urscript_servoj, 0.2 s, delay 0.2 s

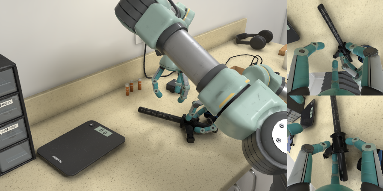R joints 59 -9 -60 76 -131 76 -55, 466 291 942, -5 77 -63, 18 -62 -77, 44, tips 0 -23 146, 35 20 147, -24 14 147. L joints -48 138 35 91 -84 87 -24, 500 361 1025, -8 4 -100, 89 -45 -9, 64, tips 0 40 146, 35 -20 147, -34 -20 147. Torso joints 357. Camera -389 438 1514, 87 1 -49, 2 -100 0
servoj([1.0373, -0.1582, -1.0520, 1.3248, -2.2878, 1.3265, -0.9655]) # right
rq_move(176) # right
set_thumb([0.000, -0.023, 0.146]) # right
set_index([0.035, 0.020, 0.147]) # right
set_middle([-0.024, 0.014, 0.147]) # right
servoj([-0.8422, 2.4075, 0.6028, 1.5868, -1.4639, 1.5205, -0.4274]) # left
rq_move(141) # left
set_thumb([0.000, 0.040, 0.146]) # left
set_index([0.035, -0.020, 0.147]) # left
set_middle([-0.034, -0.020, 0.147]) # left
set_torso([0.357])

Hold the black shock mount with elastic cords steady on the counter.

servoj([1.0355, -0.1580, -1.0504, 1.3248, -2.2871, 1.3251, -0.9650]) # right
rq_move(181) # right
set_thumb([0.000, -0.017, 0.146]) # right
set_index([0.034, 0.020, 0.147]) # right
set_middle([-0.025, 0.014, 0.146]) # right
rq_move(140) # left
set_middle([-0.035, -0.020, 0.147]) # left
